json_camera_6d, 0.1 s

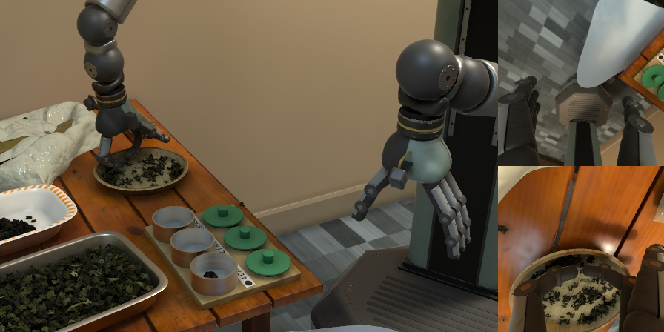R -259 -8 1566, 9 82 56, 61 -49 62, 5, tips 0 -13 128, 23 98 133, 0 10 129, -23 101 130. L 227 84 1058, 0 89 46, -85 -24 47, 126, tips 0 76 145, 23 -74 147, 0 -74 147, -23 -74 147. Base. Camera 724, 0 -89 -46
{"right": {"position": [-0.259, -0.008, 1.566], "rotation": [-0.787, -0.286, 0.547, 0.611, -0.488, 0.624], "gripper": 0.005, "thumb": [0.000, -0.013, 0.128], "index": [0.023, 0.098, 0.133], "middle": [0.000, 0.010, 0.129], "ring": [-0.023, 0.101, 0.130]}, "left": {"position": [0.227, 0.084, 1.058], "rotation": [-0.531, 0.391, -0.752, -0.848, -0.243, 0.472], "gripper": 0.126, "thumb": [0.000, 0.076, 0.145], "index": [0.023, -0.074, 0.147], "middle": [0.000, -0.074, 0.147], "ring": [-0.023, -0.074, 0.147]}, "base": [0.000, 0.000, 0.000]}

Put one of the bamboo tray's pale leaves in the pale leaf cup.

{"right": {"position": [-0.263, -0.005, 1.568], "rotation": [-0.787, -0.285, 0.547, 0.610, -0.487, 0.625], "gripper": 0.008, "thumb": [0.000, -0.014, 0.129], "index": [0.023, 0.102, 0.129], "middle": [0.000, 0.012, 0.131], "ring": [-0.023, 0.103, 0.129]}, "left": {"position": [0.226, 0.084, 1.058], "rotation": [-0.531, 0.390, -0.752, -0.848, -0.243, 0.472], "gripper": 0.126, "thumb": [0.000, 0.076, 0.145], "index": [0.023, -0.074, 0.147], "middle": [0.000, -0.074, 0.147], "ring": [-0.023, -0.074, 0.147]}, "base": [0.000, 0.000, 0.000]}
